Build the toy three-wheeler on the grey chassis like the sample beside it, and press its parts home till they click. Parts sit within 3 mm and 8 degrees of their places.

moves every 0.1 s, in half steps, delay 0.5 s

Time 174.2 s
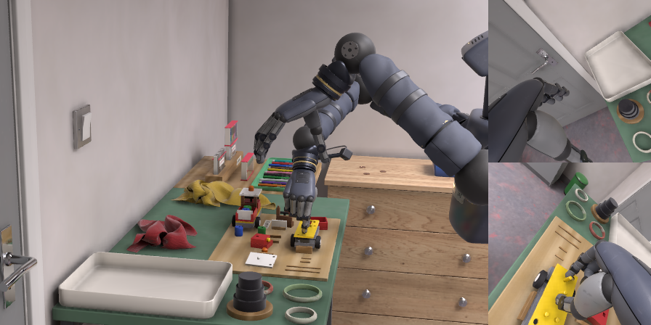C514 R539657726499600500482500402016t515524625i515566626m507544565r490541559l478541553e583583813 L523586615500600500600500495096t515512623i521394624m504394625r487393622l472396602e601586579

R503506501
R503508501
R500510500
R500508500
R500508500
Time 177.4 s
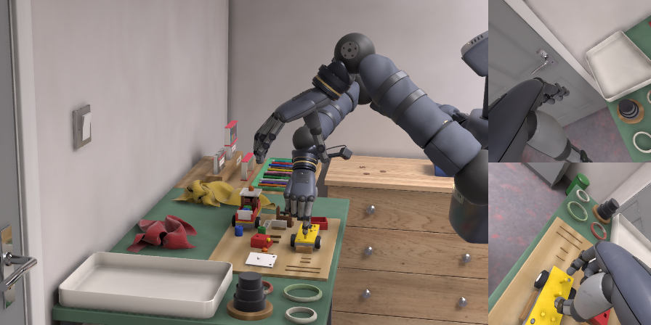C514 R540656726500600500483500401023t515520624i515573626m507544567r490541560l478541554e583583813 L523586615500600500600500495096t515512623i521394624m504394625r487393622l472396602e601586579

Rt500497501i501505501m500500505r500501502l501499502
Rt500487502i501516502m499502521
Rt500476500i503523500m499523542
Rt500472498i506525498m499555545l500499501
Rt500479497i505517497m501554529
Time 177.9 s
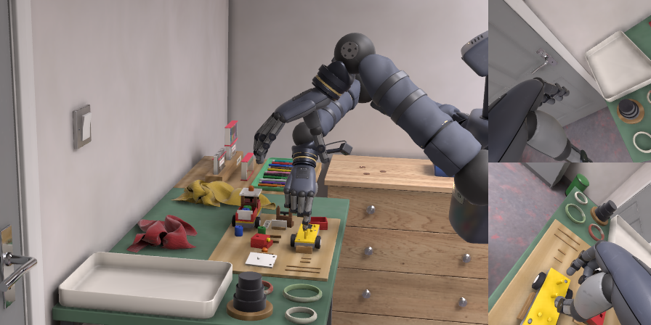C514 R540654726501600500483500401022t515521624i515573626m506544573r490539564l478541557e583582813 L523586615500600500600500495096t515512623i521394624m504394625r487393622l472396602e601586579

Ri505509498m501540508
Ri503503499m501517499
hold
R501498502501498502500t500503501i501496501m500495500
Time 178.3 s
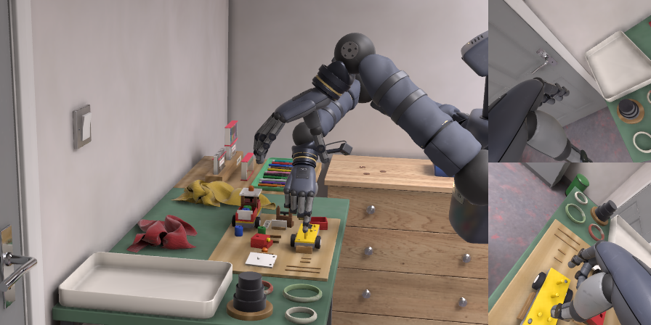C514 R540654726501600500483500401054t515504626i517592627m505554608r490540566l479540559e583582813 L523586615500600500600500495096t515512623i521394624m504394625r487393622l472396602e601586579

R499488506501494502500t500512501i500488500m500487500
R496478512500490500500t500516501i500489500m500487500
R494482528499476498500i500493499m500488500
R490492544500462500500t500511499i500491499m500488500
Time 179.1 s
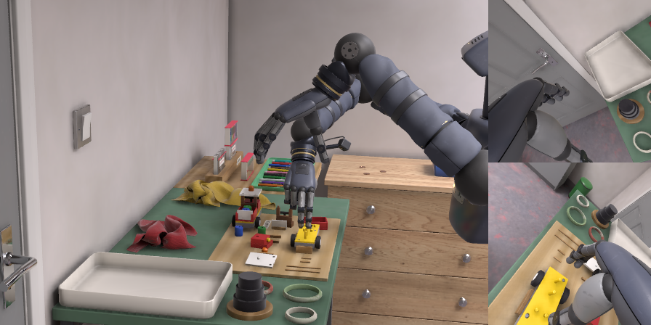C514 R539651728500600500489500401076t515501625i523592626m506593625r490540566l478539559e584582814 L523586615500600500600500495096t515512623i521394624m504394625r487393622l472396602e601586579

R487500554500450500500t500506500i500499500m500496500r500500498l501501498
R486500556502448499500t500501500m500499500r500500501l501500500
R486500556502448499500t500505500i500496500m500497500r500500499l500500499
R485500555500450500500t500498500i500499500m500501500r500500501l500500501
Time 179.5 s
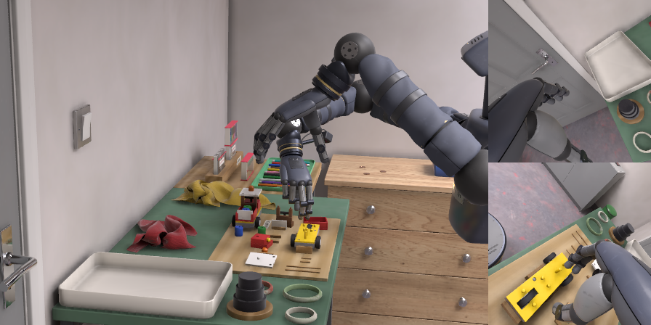C514 R537650740500600500524500403054t515512624i523580625m506581625r490540566l478539559e583590817 L523586615500600500600500495096t515512623i521394624m504394625r487393622l472396602e601586579

R486500556501450502500
R488500555503450501500
R487500554503452501500i500501500
R488502548502458499500e485494476
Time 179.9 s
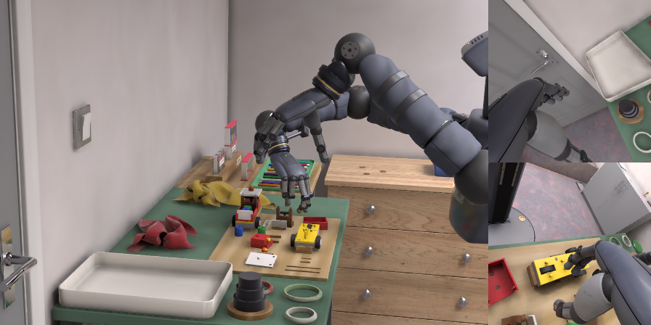C514 R534650752500600500559500419048t515516624i523579625m506578625r490540566l479539559e580594814 L523586615500600500600500495096t515512623i521394624m504394625r487393622l472396602e601586579

R491508534502470499500
R495510518501482502500
R500510507
R501504502
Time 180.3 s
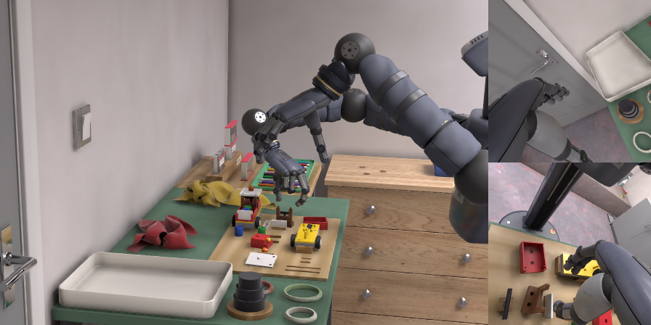C514 R531650764500600499584500446049t515515624i523578625m506579625r490540566l479539559e577595810 L523586615500600500600500495096t515512623i521394624m504394625r487393622l472396602e601586579

R500500500
hold
hold
R500502500
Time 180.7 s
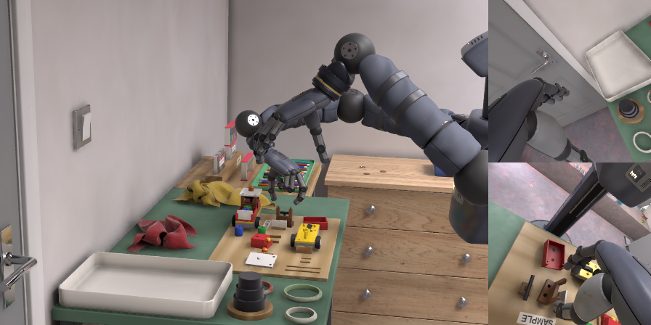C514 R529652771500600500593500464049t515514624i523579625m506579625r490540566l479539559e575595807 L523586615500600500600500495096t515512623i521394624m504394625r487393622l472396602e601586579

R500508500
R500522500
R500534500
R500544500
R500546500
R500544500
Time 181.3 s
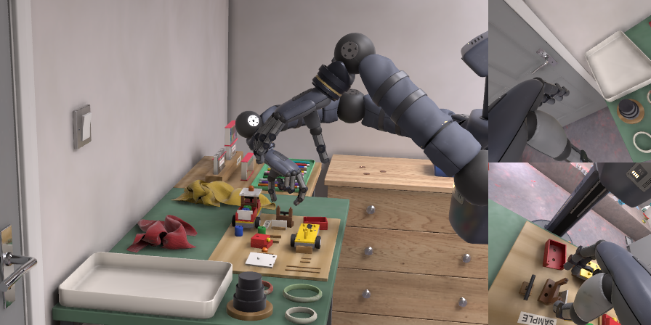C514 R529652771500600500593500464049t515514624i523579625m506579625r490540566l479539559e575595807 L523586615500600500600500495096t515512623i521394624m504394625r487393622l472396602e601586579

R500538500t500504500i500496500m500496500
R500526500t500505500i500495500m500495500
R500514500t500505500i500495500m500495500
Rt500504500i500495500m500495500
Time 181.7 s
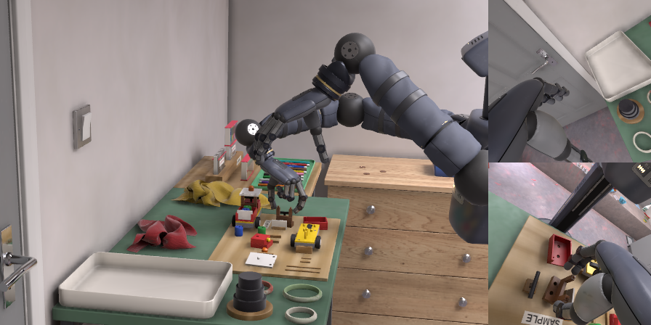C514 R529659771500600500593500463049t515514624i523579625m506579625r490540566l479539559e574598806 L523586615500600500600500495096t515512623i521394624m504394625r487393622l472396602e601586579

Rt500502500i500499500m500499500
Rt501509499i500496499m500497499r500500498l500500499
Rt501516497i499493498m500494498r500500497l500500497
Rt501517497m500493498l501500497
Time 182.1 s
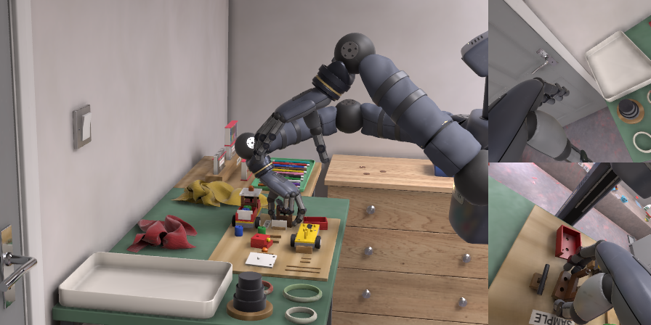C514 R529667771500600500593500464044t515517624i523576625m506576625r490540566l479539559e573602806 L523586615500600500600500495096t515512623i521394624m504394625r487393622l472396602e601586579

Rt501518497i499491499m499492498r500500497
R501498502r500500497l501501498
R501486502l500500498
R501470497r500500497l500500498
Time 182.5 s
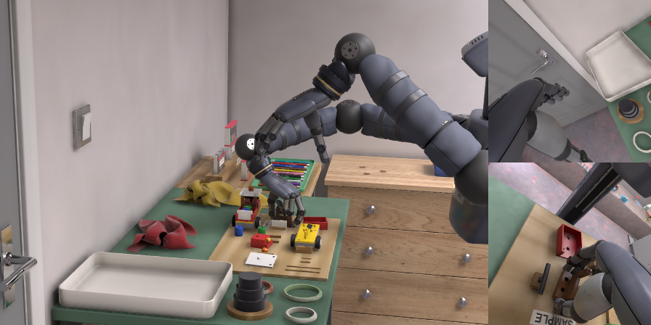C514 R529668771500600500593500463040t515519624i524574625m507574625r490540565l479539559e573603806 L523586615500600500600500495096t515512623i521394624m504394625r487393622l472396602e601586579

R505446485500498500500m500491498l500500498
R511432469500496500500r500501497l500501498
R522448445500492500500
R530474424500488500500
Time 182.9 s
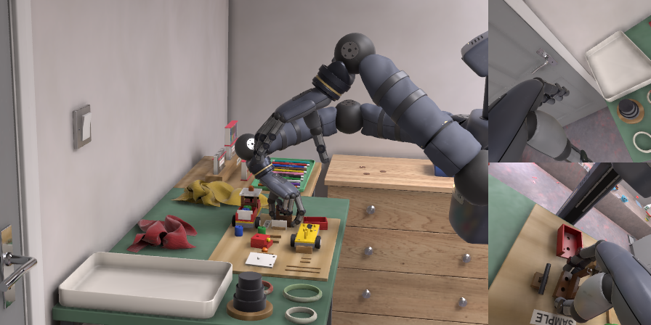C514 R529667771500600500593500463039t515520624i523574626m506574625r490540561l479540555e574603806 L523586615500600500600500495096t515512623i521394624m504394625r487393622l472396602e601586579

R532492413500486500500r499501498l500501498
R533498410500486500500e482488464
R532504413499486498500
R530508421499488498500r500502499
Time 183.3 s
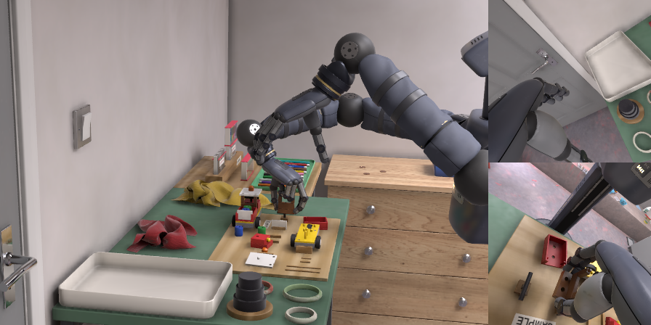C514 R531656766500600500594500465039t515520624i523573626m506574625r490541558l479540553e574598806 L523586615500600500600500495096t515512623i521394624m504394625r487393622l472396602e601586579

R522516445500492500500
R512520471500494500500
R505516490
hold
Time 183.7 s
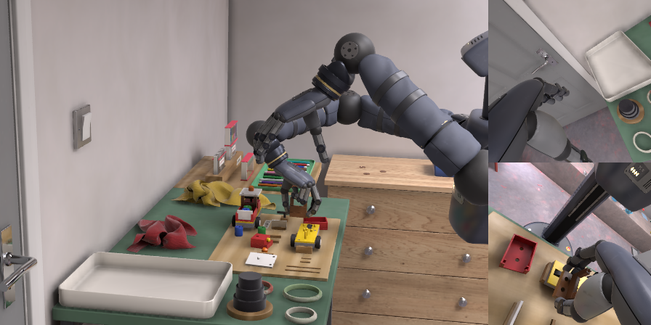C514 R538654747500600500597500476039t515520624i523573626m506574625r490542556l478541551e571595800 L523586615500600500600500494096t515512623i521394624m504394625r487393622l472396602e601586579

hold
hold
R501500502t502521495i499489498m500490497
R501502502t503532490i499483496m500484495r500500501l500500501
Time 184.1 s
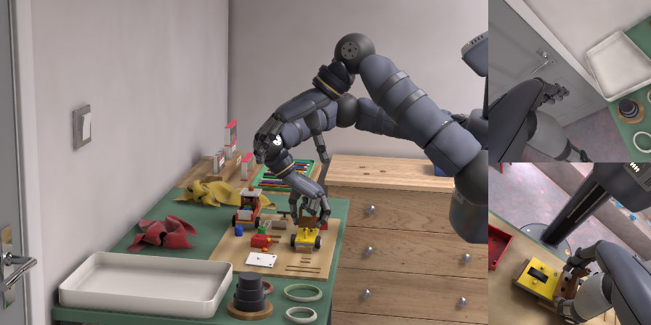C514 R542658737500600501598500482039t515520624i523573626m506574625r490543556l478541551e568596794 L523586615500600500600500495096t515512623i521394624m504394625r487393622l472396602e601586579

R501504502t504536488i498481495m499483494
R501504502t504537487i498480495m499481494
R500506500t504537487i498480494m499481493r500500499
R500508500l500500499
R500510500
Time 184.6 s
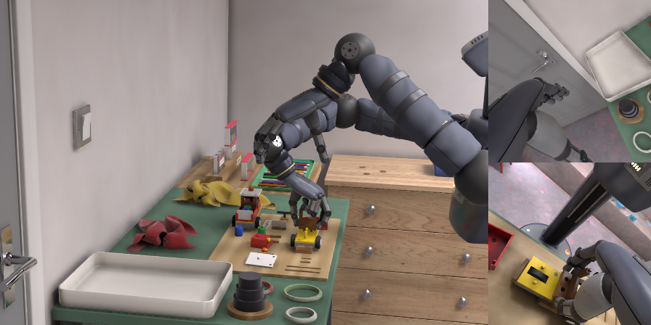C514 R542658737500600500598500482039t515520624i523573626m506574625r490543556l478541551e568596794 L523586615500600500600500495096t515512623i521394624m504394625r487393622l472396602e601586579

R500512500
R500512500
R501514502
R501516502
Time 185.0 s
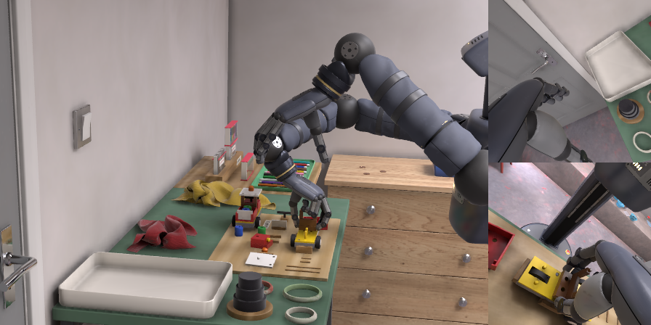C514 R542659737500600500598500482038t515520624i523573626m506573625r490543556l478541552e568597794 L523586615500600500600500495096t515512623i521394624m504394625r487393622l472396602e601586579

R501518502
hold
hold
R498508501t502520495i499491498m500491498
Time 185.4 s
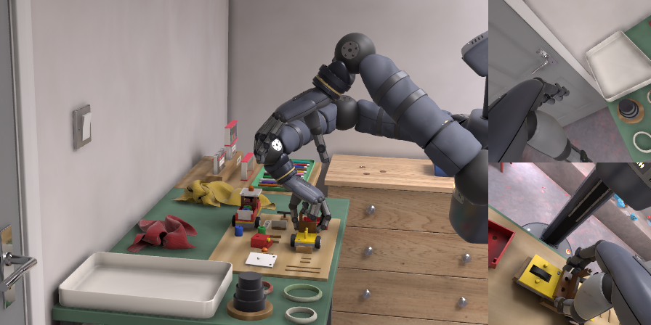C514 R542661737500600500598500481038t515520624i524572625m506573625r490543556l478541551e568598794 L523586615500600500600500495096t515512623i521394624m504394625r487393622l472396602e601586579

R498500501t500501500i500500501m500500501
Rt500499500i500501500m500501500
Rt500497500i500502500m500502500
R501502502t500497500i500503500m500503500
Rt500495500i500504500m500504500r500499502l500499501
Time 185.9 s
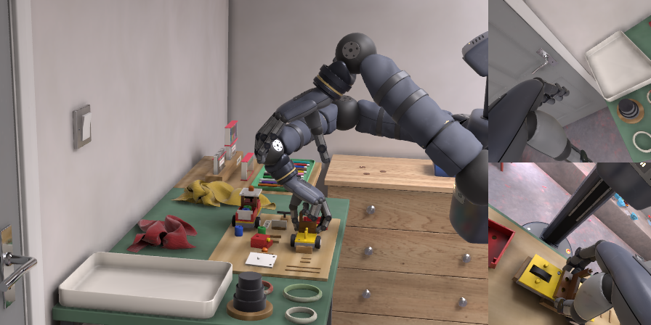C514 R542661737499600500598501481038t515519624i524572625m506572624r490543556l478541551e568598794 L523586615500600500600500495096t515512623i521394624m504394625r487393622l472396602e601586579

Rt500498500m500504500r500498506l501498505
R500498500t501500500m500501500r500499504l501499504
R500486500r500497504l501498504
R500468500r500499505l501499504
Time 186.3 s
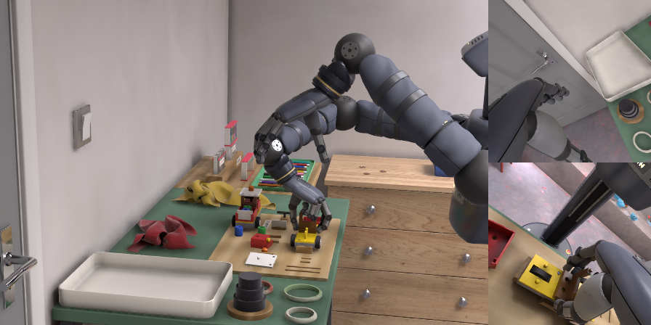C514 R542661737500600500598500482043t514516624i524575625m506575625r490543556l478541551e568598794 L523586615500600500600500495096t515512623i521394624m504394625r487393622l472396602e601586579

R500440500t500501500
R500418504500506500500t500496500i500504500m500505500l500501503
R505424518500524500500i500505500r500500502l500500501
R511446536500544500500l500500501
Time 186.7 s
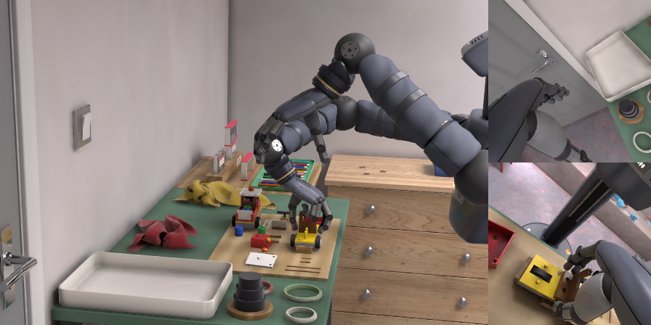C514 R542661737500600500598500482049t515514624i524578625m507578625r490541560l478540555e568598794 L523586615500600500600500495096t515512623i521394624m504394625r487393622l472396602e601586579

R513474558500570500500e556484590
R517498575500590500500e580494613
R520528582500598500500e598508620
R520554580498600501500
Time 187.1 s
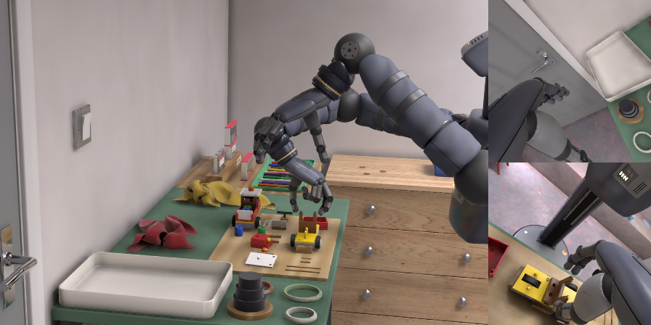C514 R542647738500600500597500478052t515513624i524580625m507580625r490540565l479539559e569592795 L523586615500600500600500495096t515512623i521394624m504394625r487393622l472396602e601586579

R520574575497596499500
R518578569499588498500
R511558547500562500500
R506534525500534500500
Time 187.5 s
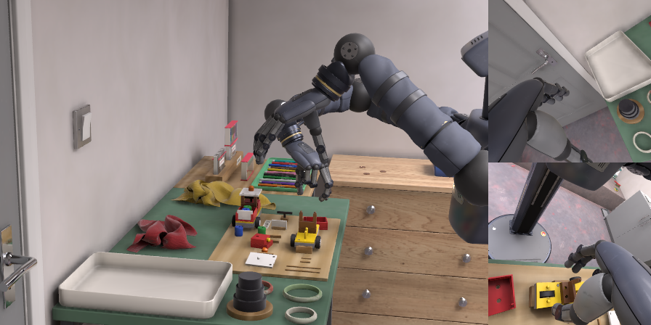C514 R545643751500600501570501429057t515511624i524583625m507583625r490540566l479539559e581589813 L523586615500600500600500495096t515512623i521394624m504394625r487393622l472396602e601586579

R501514509500514500500
R499504503
hold
hold
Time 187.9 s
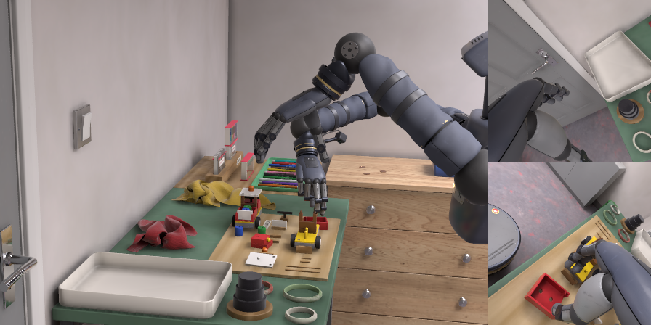C514 R549658767501600500509500400057t515511624i524583625m507583625r490540566l479539559e604595834 L523586615500600500600500494096t515512623i521394624m504394625r487393622l472396602e601586579

R500504500
R500508500
R500516500500498500500
R500522500t500505500i500496500m500496500
